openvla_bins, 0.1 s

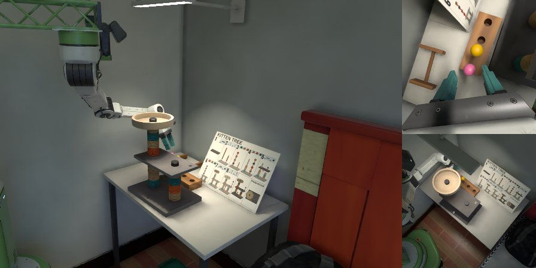R -185 71 1778, 35 92 16, -32 28 -91, 55. Base. Camera 1541, 4 -95 -31

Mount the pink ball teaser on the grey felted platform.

126 131 130 128 126 127 149 128 128 128
